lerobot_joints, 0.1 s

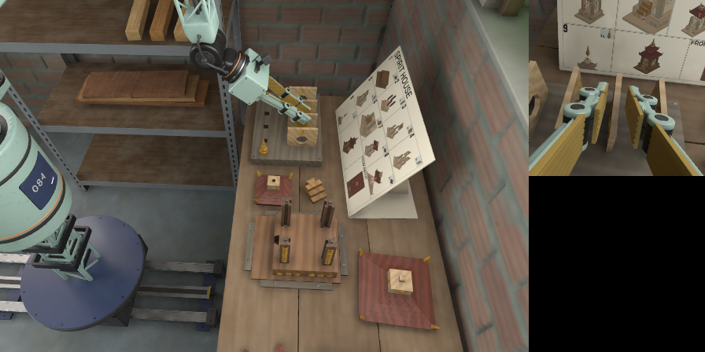R joints -25 52 122 27 -44 -4, 859 265 113, 76 0 -65, 0 -100 0, 26. Torso joints 202. Camera 812 -578 941, -5 59 -81, 100 6 -2
{"j1.pos": -24.9, "j2.pos": 51.7, "j3.pos": 122.3, "j4.pos": 27.4, "j5.pos": -43.8, "j6.pos": -3.9, "grip.pos": 15, "t1.pos": 202.4}

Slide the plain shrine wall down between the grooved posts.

{"j1.pos": -24.7, "j2.pos": 52.2, "j3.pos": 122.0, "j4.pos": 27.0, "j5.pos": -44.0, "j6.pos": -3.6, "grip.pos": 15, "t1.pos": 202.4}
